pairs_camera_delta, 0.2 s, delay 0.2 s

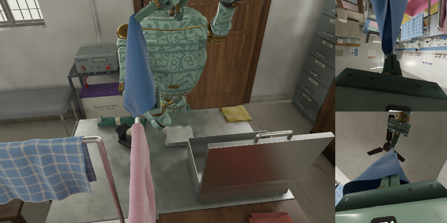R -70 -111 830, -20 -70 -69, -6 -69 72, 2. L -87 -282 688, -73 66 -19, 50 33 -80, 2. Base. Camera 769, -3 -81 -59

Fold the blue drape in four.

R: grip=+1 | L: position x=+0 y=+0 z=+0 grip=+1 | base forward=+0 left=+0 turn_left=+0.0
